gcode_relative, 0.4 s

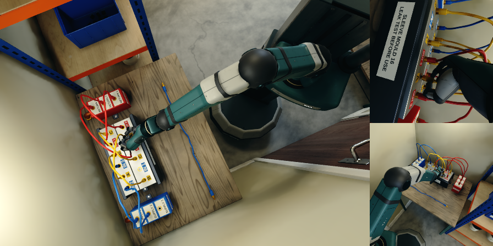R 581 -533 126, 6 -80 -60, 100 3 7, 6, tips 17 31 107, 18 62 107, 6 43 71. Base. Camera 522 -269 1032, -11 -6 -99, -42 91 -1

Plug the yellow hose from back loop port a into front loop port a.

G91 G1 X0.3 Y-3.3 Z11.8 A-0.3 B1.6 C0.3 S11.3
M100 (thumb) 0.0 -0.3 -1.6
M100 (index) -0.4 1.4 0.2
M100 (middle) 0.1 -0.5 3.0
